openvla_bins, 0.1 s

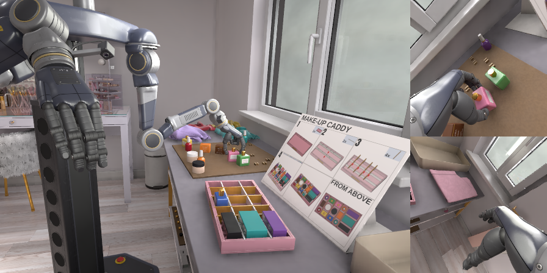R -199 25 430, -2 97 24, 68 19 -70, 96, tips 15 -12 123, 21 106 124, 4 106 125, -13 107 122, -28 104 102. L 130 72 1206, -3 97 24, -99 1 -14, 47, tips 15 -16 124, 24 -78 125, 6 -78 125, -10 -40 66, -21 -39 60. Base. Camera 1143, 2 -97 -24

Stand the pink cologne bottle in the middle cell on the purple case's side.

128 128 128 128 128 128 255 128 128 128 128 128 128 128 128 128 128 128 128 128 128 128 128 128 128 128 128 128 78 128 124 126 128 130 128 128 130 127 128 128 128 128 128 128 128 128 128
